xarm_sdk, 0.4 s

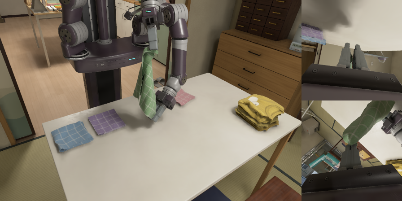R 467 -10 1172, 52 -19 -83, -61 60 -52, 2. L 473 3 845, 25 -76 -60, 95 31 0, 13. Base. Camera 1063 -414 1420, -69 47 -56, 54 84 4
right.set_servo_cartesian([467.0, -10.4, 1172.3, -148.1, 11.5, -127.8])
right.set_gripper_position(20)
left.set_servo_cartesian([473.2, 3.2, 844.5, -179.8, 53.0, 108.3])
left.set_gripper_position(120)
base.move(0.0, 0.0, 0.0)

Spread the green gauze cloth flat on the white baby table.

right.set_servo_cartesian([467.0, -10.4, 1172.3, -148.1, 11.5, -127.7])
right.set_gripper_position(0)
left.set_servo_cartesian([473.5, 2.6, 843.7, -179.9, 53.0, 108.3])
left.set_gripper_position(238)
